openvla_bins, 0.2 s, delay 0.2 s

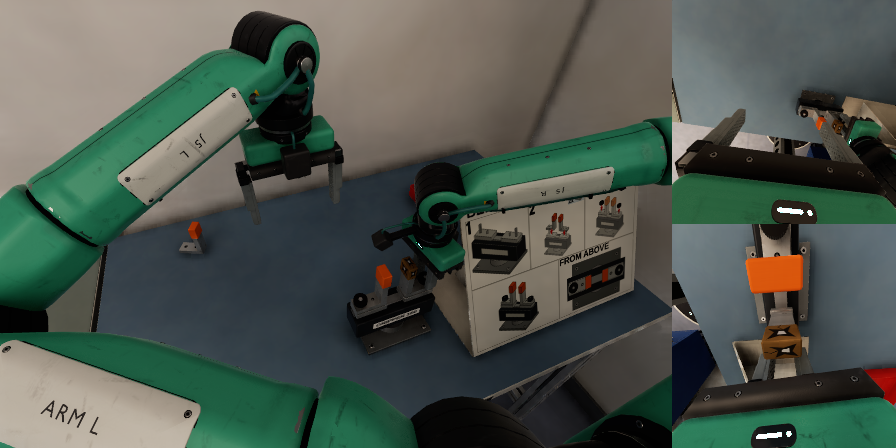R 168 99 651, 8 69 72, -46 -62 64, 25. L -59 -30 507, 2 72 70, 93 -26 24, 110. Base. Camera 648, -2 -72 -70

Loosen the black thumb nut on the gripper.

128 128 128 128 109 110 92 128 128 128 128 128 128 255 128 128 128
